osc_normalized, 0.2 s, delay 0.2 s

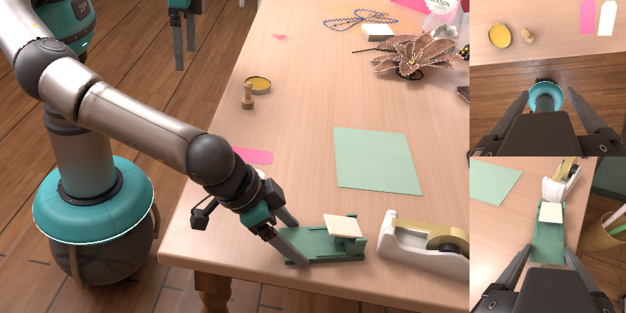R 619 -409 18, 59 18 -79, 28 -96 0, 68. L 335 -53 139, 0 0 -100, 0 -100 0, 80. Camera 594 -892 581, -13 76 -64, 98 19 3

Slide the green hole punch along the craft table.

[-0.117, 0.051, 0.000, -0.005, 0.002, -0.068, -0.54, 0.000, 0.000, 0.000, 0.000, 0.000, 0.000, -1.00]
